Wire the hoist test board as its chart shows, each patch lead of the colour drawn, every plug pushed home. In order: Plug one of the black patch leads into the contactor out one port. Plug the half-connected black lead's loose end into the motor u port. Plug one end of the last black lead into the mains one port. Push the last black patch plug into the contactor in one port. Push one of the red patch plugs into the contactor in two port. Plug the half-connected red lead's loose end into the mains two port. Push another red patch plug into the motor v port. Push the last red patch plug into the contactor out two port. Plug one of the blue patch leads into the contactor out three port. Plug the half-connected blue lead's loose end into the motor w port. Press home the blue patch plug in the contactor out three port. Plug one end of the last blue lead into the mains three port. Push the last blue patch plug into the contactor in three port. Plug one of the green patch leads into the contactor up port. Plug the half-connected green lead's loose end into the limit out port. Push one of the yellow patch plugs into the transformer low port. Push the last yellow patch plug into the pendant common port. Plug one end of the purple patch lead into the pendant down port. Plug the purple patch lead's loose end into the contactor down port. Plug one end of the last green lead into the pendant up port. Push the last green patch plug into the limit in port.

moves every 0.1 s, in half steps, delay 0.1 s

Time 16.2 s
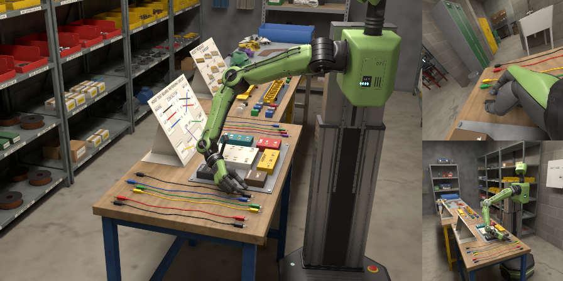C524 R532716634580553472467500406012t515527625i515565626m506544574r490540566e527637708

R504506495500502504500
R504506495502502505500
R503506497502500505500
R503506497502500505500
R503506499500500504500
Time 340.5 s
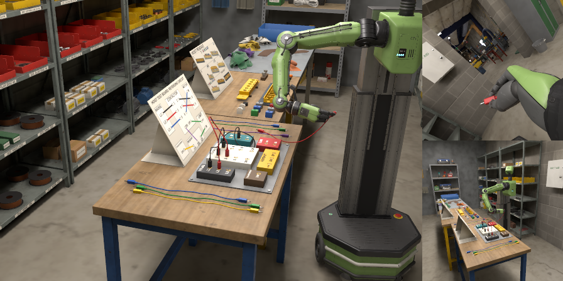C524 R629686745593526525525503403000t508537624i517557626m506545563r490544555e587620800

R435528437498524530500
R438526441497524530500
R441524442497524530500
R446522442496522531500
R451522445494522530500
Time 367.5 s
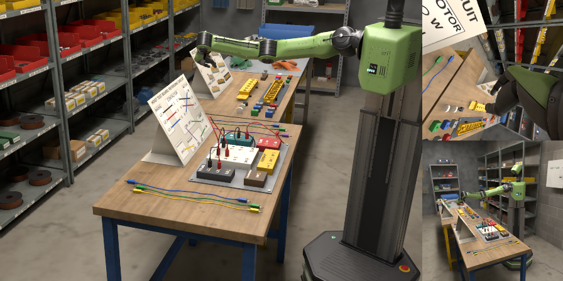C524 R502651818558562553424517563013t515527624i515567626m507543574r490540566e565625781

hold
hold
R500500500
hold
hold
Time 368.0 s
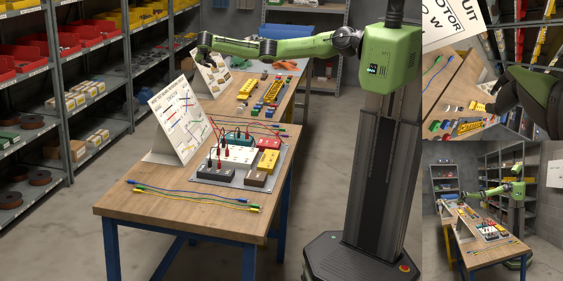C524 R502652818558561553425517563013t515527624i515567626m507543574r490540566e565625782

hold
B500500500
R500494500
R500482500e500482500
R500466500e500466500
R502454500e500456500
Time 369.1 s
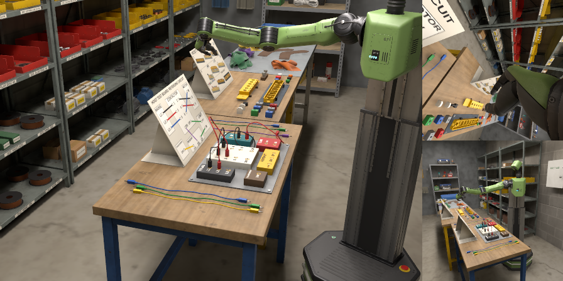C524 R502635819558562553424517563013t515527624i515567626m507543574r490540566e565609782

R500454498e500454500
R500454500e500454500
R500454500e500454500
R500454500e500454500
R500458500e500456500
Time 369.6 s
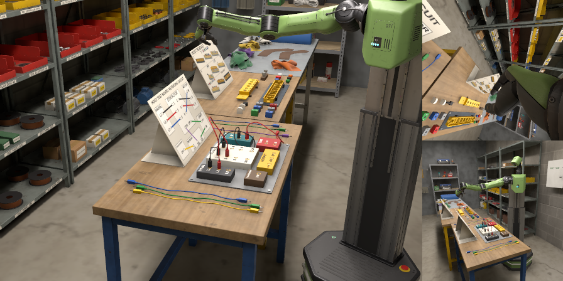C524 R502622818558562553424517563013t515527624i515567626m507543574r490540566e565597782

R500470500e500464498
R500486498e499482496
hold
hold
hold
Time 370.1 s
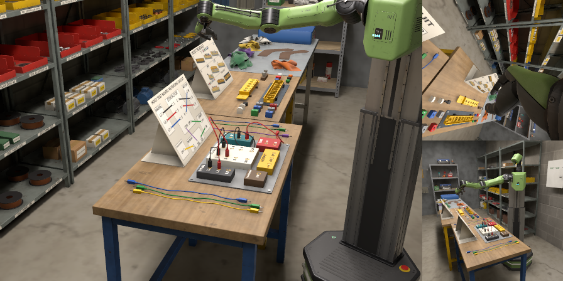C524 R502619818558561553424517563013t515527624i515567626m507543574r490540566e565592782

hold
R503500497500496494500
R505506495503490487500
R506514490504486483500
R505518488505484478500
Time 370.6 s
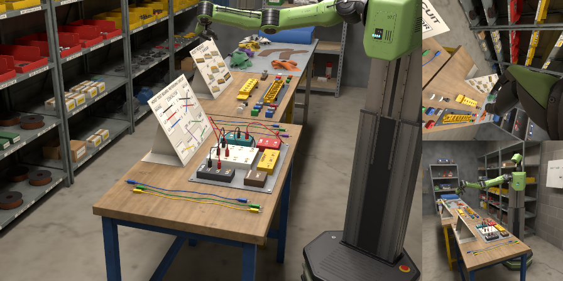C524 R503620818560556558422522559013t515527624i515567626m507543574r490540566e565593782

R507520486504480474500
R509524485505478472500
R509524485505478470500
R509526485505478470500
R509526485505478470500
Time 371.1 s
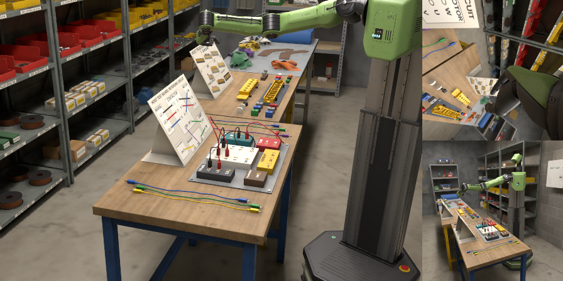C524 R505625815559538571420540545013t515527624i515567626m507543574r490540566e567599781

R509528487505480470500
R510528489505480472500
R510528489505480470500
R512530489505478470500
R512530489505478470500
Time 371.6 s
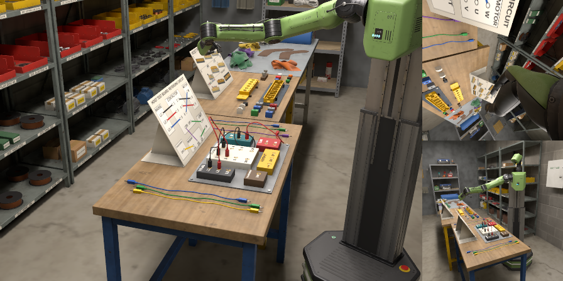C524 R507632812551519584426559532013t515527624i515567626m507543574r490540566e569604781

R512532489503480470500
R512534491503480472500
R512536491503480472500
R512538491503478470500
R513538493503478470500
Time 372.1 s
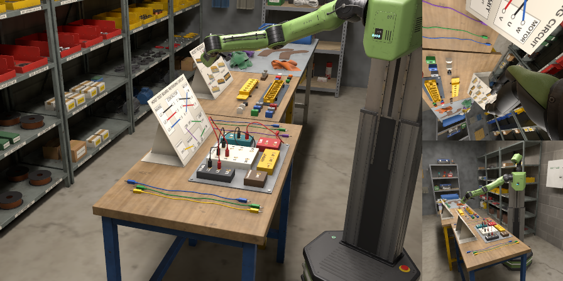C524 R509641810537504593439576521013t515527624i515567626m507543574r490540566e572610781

R515540492503478472500
R515542492503478472500
R515542492503478472500
R517546494503480472500
R517550494501480473500
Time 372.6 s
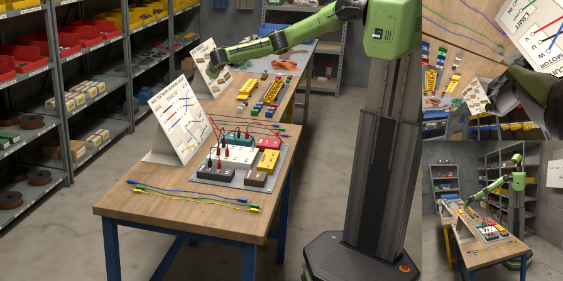C524 R512652808518494598457589514013t515527624i515567626m507543574r490540566e577617782

R519552493501478473500
R519552493501478473500
R521550493502478475500
R522548490501478473500
R524544488501478473500
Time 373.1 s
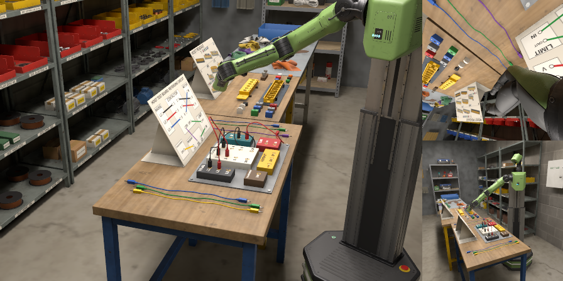C524 R517665807496490599478597508013t515527624i515567626m507543574r490540566e583623784

R523540486501478473500
R523536486501478473500
R525534485501478473500
R527532485501478473500
R527530483503480470500
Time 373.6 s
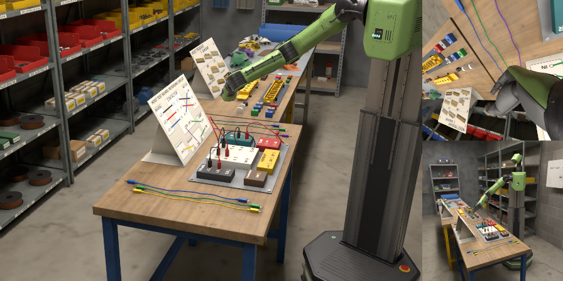C524 R522675803473493596501600508013t515527624i515567626m507543574r490540566e590628786

R526526481503480470500
R526524481503478472500
R528522481503478472500
R531520482503478472500
R530518480503478472500
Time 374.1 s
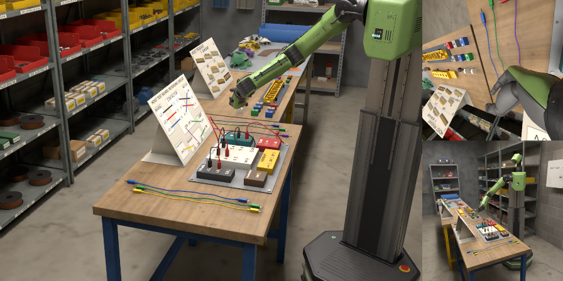C524 R529681798454500589525596513013t515527624i515567626m507543574r490540566e595631788

R532518478503478470500
R530514478503478470500
R530512478503478472500
R532512480503478472500
R532510480503478472500
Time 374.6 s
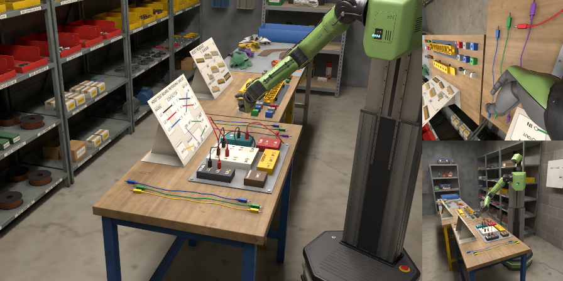C524 R536686792438512577546586523013t515527624i515567626m507543574r490540566e602633790

R533508477503478472500
R533506477503476472500
R534506479503476472500
R534506479503478472500
R536506479505478470500
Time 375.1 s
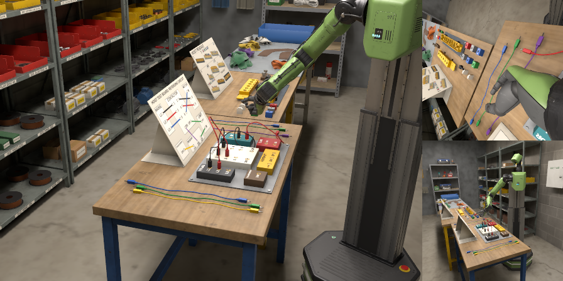C524 R545688785428527563559572537013t515527624i515567626m507543574r490540566e607635792

R536506479503478470500
R536506481503478472500
R535506483503480472500
R535508485503480472500
R535510485503480470500
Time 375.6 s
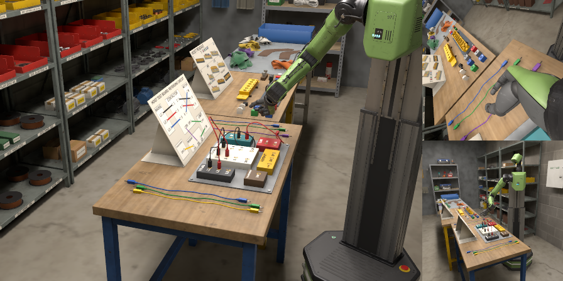C524 R554691780426545550567553552013t515527624i515567626m507543574r490540566e613636794

R535510485503482470500
R535512485503484470500
R532518488503488472500
R529524491504492474500
R519524493505498478500
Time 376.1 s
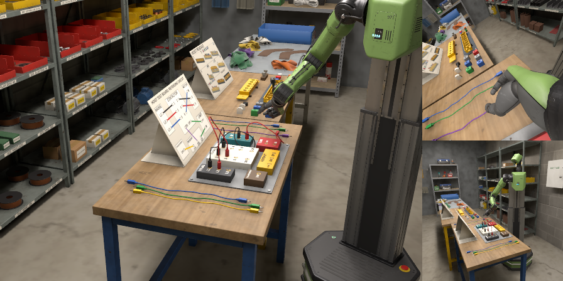C524 R563696776434562542571534562013t515527624i515567626m507543574r490540566e618640792

R512526497504502483500
R506522499503504489500
R504518499502506493500
hold
hold
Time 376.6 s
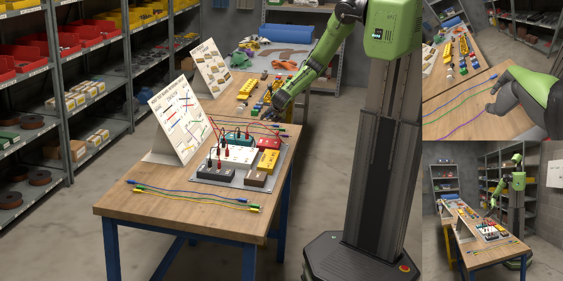C524 R565701776441567546576525561013t515527624i515567626m507543574r490540566e619643787

hold
R502500500498498500500
R503500497495496503500
R503502495493494506500
R502502493491494506500
R503500489489492507500
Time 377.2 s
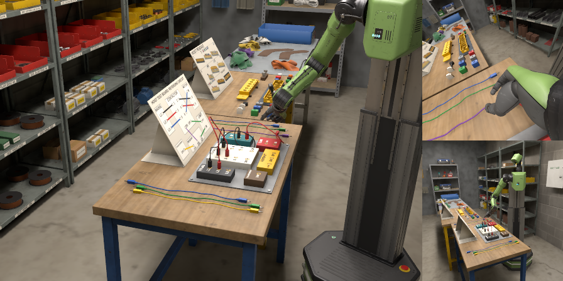C524 R566701775438567541573529562013t515527624i515567626m507543574r490540566e620642789

R504498484487492507500
R505496480485492508500
R507494478487492507500
R506490474487492505500
R505488472487494505500
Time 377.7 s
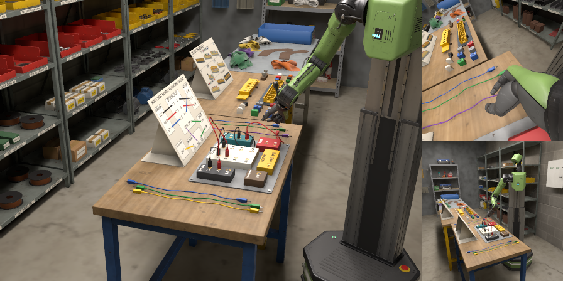C524 R567700770431567529566541563013t515527624i515567626m507543574r490540566e623640793

R506486467487494505500
R506484466487494505500
R505480464487494505500
R505478464487494505500
R505478464488494503500
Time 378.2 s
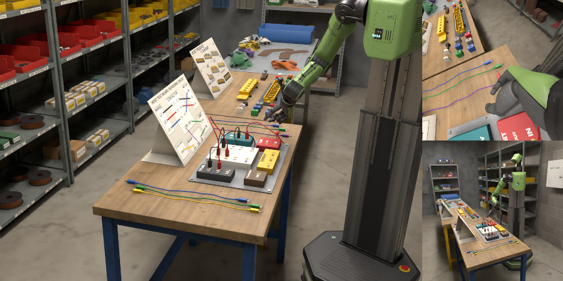C524 R568696761427566517561551561013t515527624i515567626m507543574r490540566e625640793

R505478464488494503500
R505476464487494505500
R506476466487496505500
R506478467487496505500
R504478468487494505500
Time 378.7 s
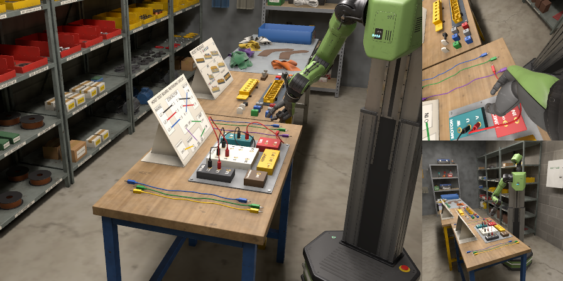C524 R569690751424565506556560557013t515527624i515567626m507543574r490540566e627641792

R504478468487494505500
R505478470487494505500
R506480474489494505500
R505484478490496502500
R504488483492498502500
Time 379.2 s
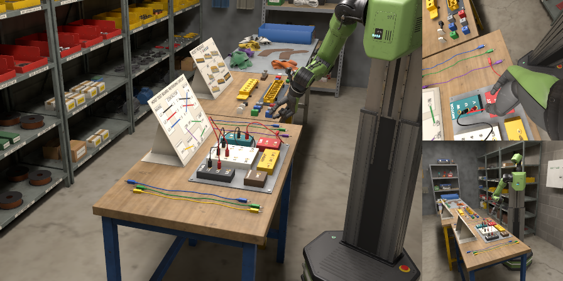C524 R570684743421561495550569552013t515527624i515567626m507543574r490540566e628641792

R501492487494498501500
hold
R500498500
hold
hold
hold
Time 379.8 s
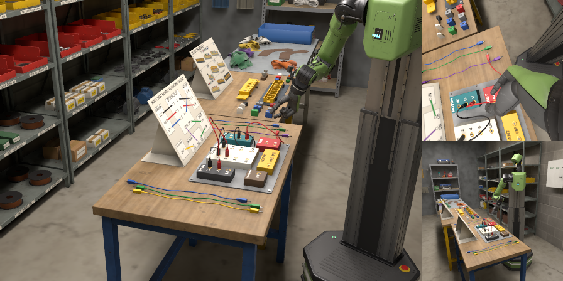C524 R570683741421560492549571551013t515527624i515567626m507543574r490540566e628642792

hold
R500500500500500500500
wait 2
B501500503
R500500500 B503500510
B507500522
B511500535
B515501546
B519501556
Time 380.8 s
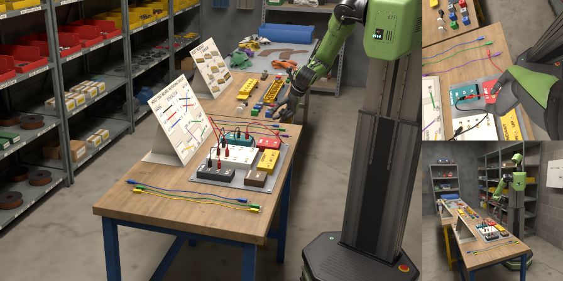C524 R568683731421560487545571554013t515527624i515567626m507543574r490540566e620641784

R499500496 B522501564
R500500496 B524501570
B525502576
B526502580
B527502581
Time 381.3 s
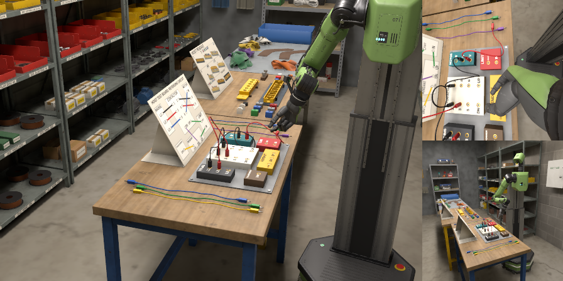C524 R564683692427560468530571564013t515527624i515567626m507543574r490540566e601642755

B527502580
B526502579
B525502575
B523502570
B521502562
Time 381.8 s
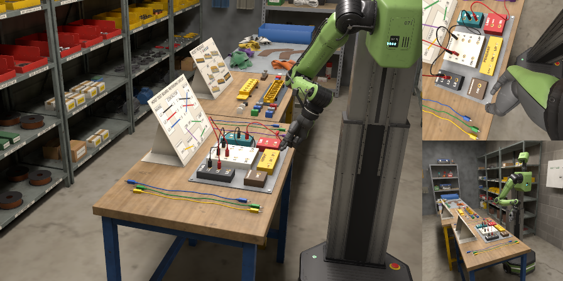C524 R571683648439560448511571570013t515527624i515567626m507543574r490540566e589642721

B518501552
B515501542
B511501532
B507501521
R500500504 B503501509
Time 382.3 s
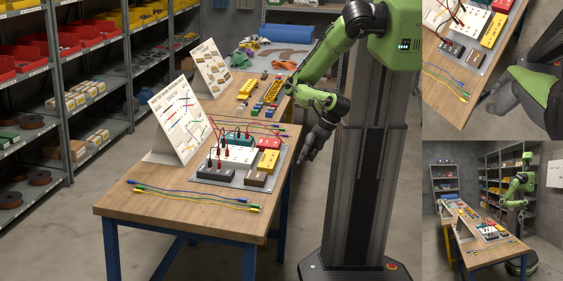C524 R581683625449560439500571571013t515527624i515567626m507543574r490540566e587642702

B500501499
B500501490
B500501481
B500501473
R500500500 B500501465
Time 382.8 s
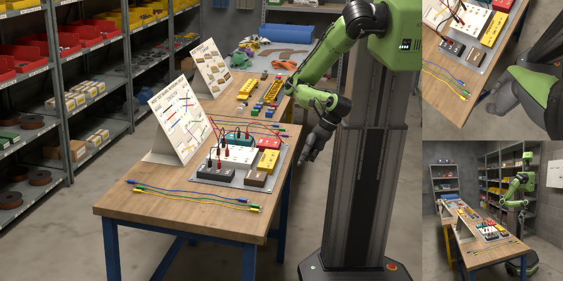C524 R579683627447560441502571570013t515527624i515567626m507543574r490540566e587642705

B500501458
B500501451
R499500502 B500501445
B500501439
B500501433
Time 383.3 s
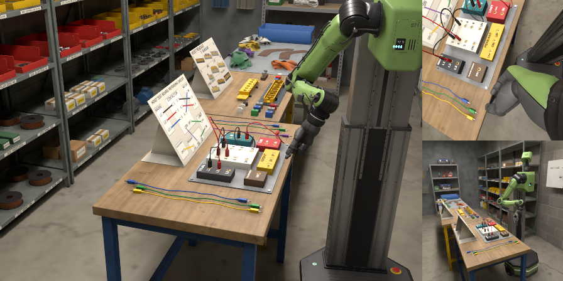C524 R569683644437560450513571569013t515527624i515567626m507543574r490540566e590641721

B500501428
B501501424
B501501420
B501501417
B500501415
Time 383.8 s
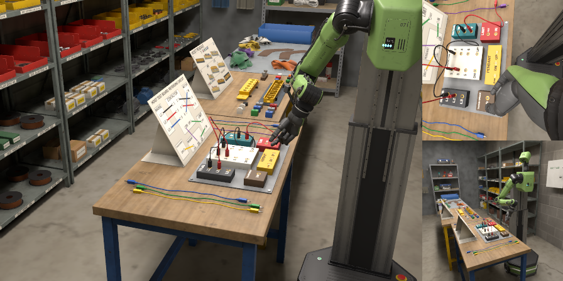C524 R559683673426560469532571563013t515527624i515567626m507543574r490540566e601641742

B500501414
B501501413
B501501414
R500500500 B501501414
B501501417
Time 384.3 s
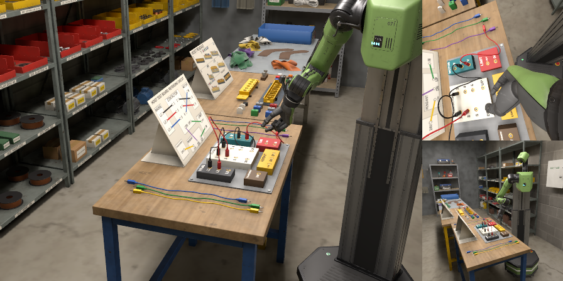C524 R558683709420560494550571550013t515527624i515567626m507543574r490540566e619641761

B501501420
B501501422
B501501426
B501501432
B501501437
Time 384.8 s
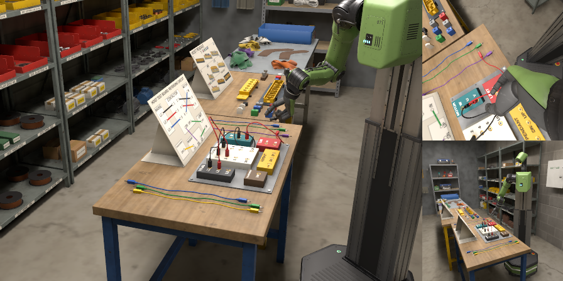C524 R567683740422560516562571534013t515527624i515567626m507543574r490540566e640641772

B501501443
R499498498 B501501449
B501501456
B501501464
B501501471
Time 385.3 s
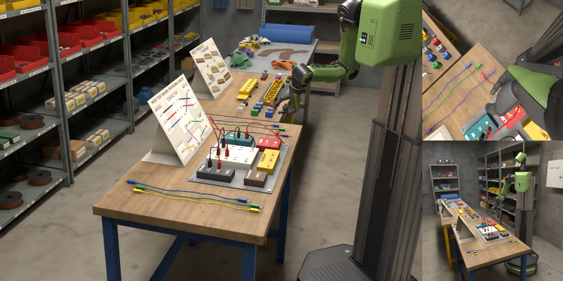C524 R578683758426560531567571522013t515527624i515567626m507543574r490540566e654641776

B500501479
B500501487
R499500499
R499500499
hold
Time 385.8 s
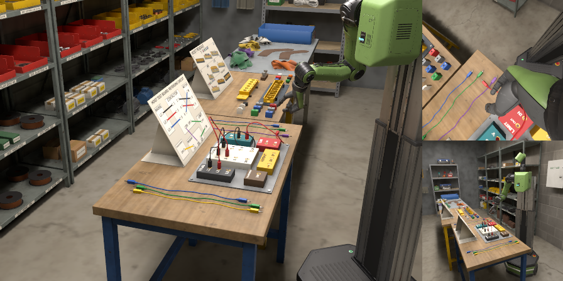C524 R581683763428560535568571518013t515527624i515567626m507543574r490540566e657642776

hold
hold
B500500500 E503500
E521500
E551500
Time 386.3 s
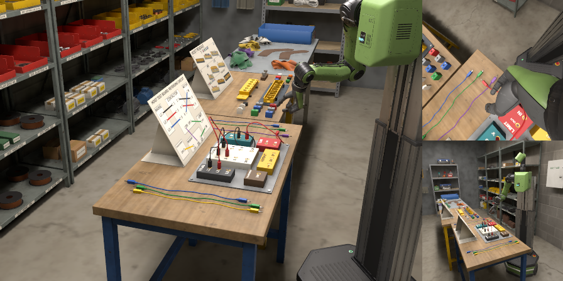C524 R581683763428560535568571518013t515527624i515567626m507543574r490540566e657642777

E585500
E609500
E617500
E604500
E574500
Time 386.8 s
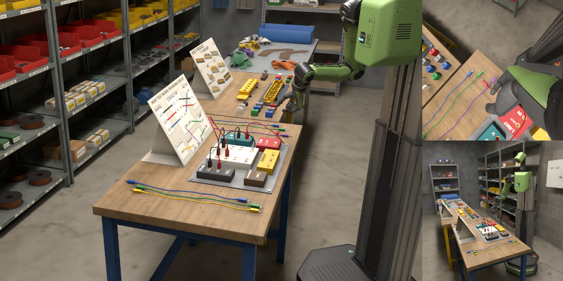C524 R581683763428560535568571518013t515527624i515567626m507543574r490540566e657641777

hold
hold
hold
hold
hold
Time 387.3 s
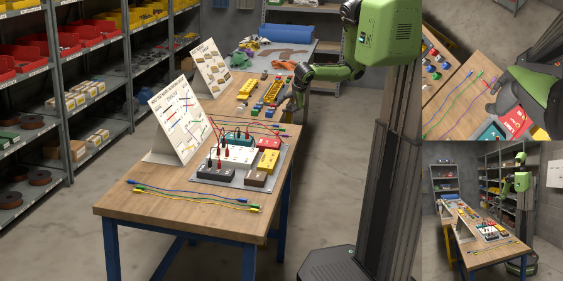C524 R581683763428560535568571518013t515527624i515567626m507543574r490540566e657641777

hold
R500502500
R497508504502504496500
R491518511505508493500
R486528520507510489500
R483536526508510487500
R480540533510512485500
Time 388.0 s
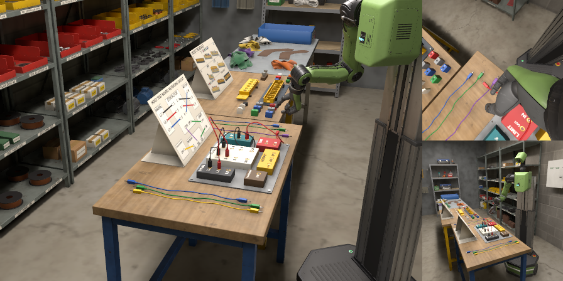C524 R579687766434563541573566516013t515527624i515567626m507543574r490540566e653644774

R478542539512514482500
R479540545512514482500
R480538549512514480500
R483534556514512480500
R483532562514512480500
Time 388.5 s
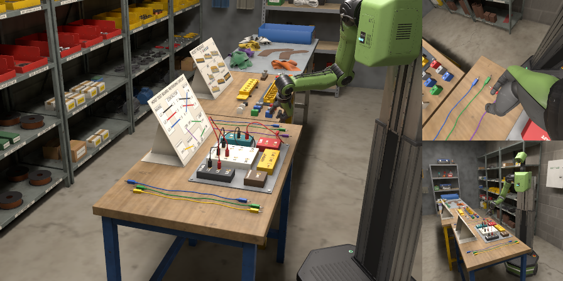C524 R574698778450567555585552513013t515527624i515567626m507543574r490540566e641647771

R486528568514514482500
R490524570514514482500
R494522565512516482500
R495520557510518483500
R495518543506520483500
